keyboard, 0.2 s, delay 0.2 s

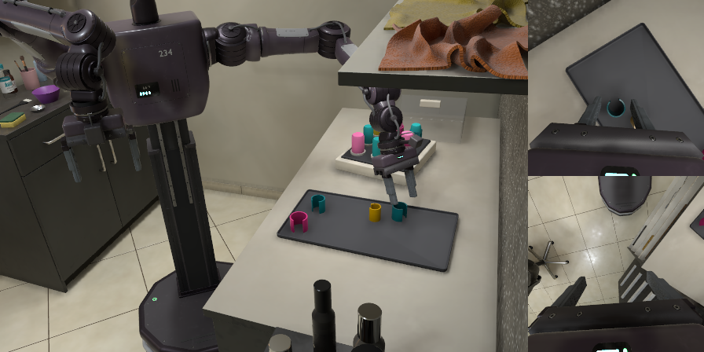R -363 452 875, 0 100 0, 97 0 24, 110. L 303 704 1078, 17 92 -35, -89 0 -45, 53. Base. Camera 780, -4 49 87, 100 9 0

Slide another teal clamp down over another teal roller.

L> f21
